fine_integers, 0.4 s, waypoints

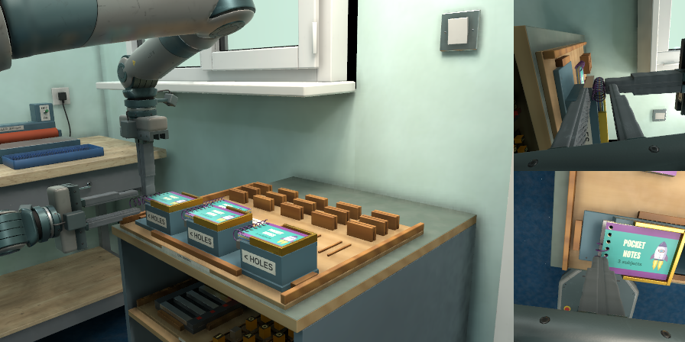R 535 65 96, 0 0 -100, 0 -100 0, 0. L 492 65 74, 100 -1 -1, 1 7 100, 29. Base. Camera 40 -821 360, 67 71 -23, 72 -69 -3
53471,6487,9559,31395,-19,-65,0,49215,6477,7441,11648,12410,11491,2865,0,0,0

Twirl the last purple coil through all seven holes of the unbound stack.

53437,6487,9372,31391,-16,-101,0,49233,6460,7450,11645,12423,11477,1765,0,6,4
